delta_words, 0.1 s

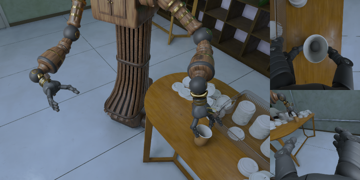R -336 738 717, 79 14 -60, -60 -1 -80, 109, tips 0 -64 145, 23 63 147, 0 63 147, -23 63 147. L 330 806 578, 23 90 -37, -86 1 -50, 61, tips 0 42 145, 23 -89 139, 0 -37 147, -23 -89 139. Camera 898, 0 69 73, 100 -1 0

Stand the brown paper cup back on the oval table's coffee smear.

R right 0 open 1t500500500i500500500m500500500r500500500 L down 3 away 1 tipaway 0 close 15t500497500i500499500m500505499r500499500
